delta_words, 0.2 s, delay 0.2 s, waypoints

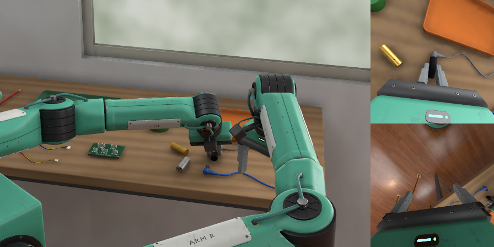R 193 749 1117, 0 100 0, -73 0 69, 110. L 106 896 1466, 16 86 49, 99 -13 -10, 19. Camera 1736, 1 48 87, 100 -3 0

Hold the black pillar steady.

R away 15 tipnear 2 cw 11 tipleft 6 close 74 L up 20 tipaway 2 cw 4 tipright 1 close 18
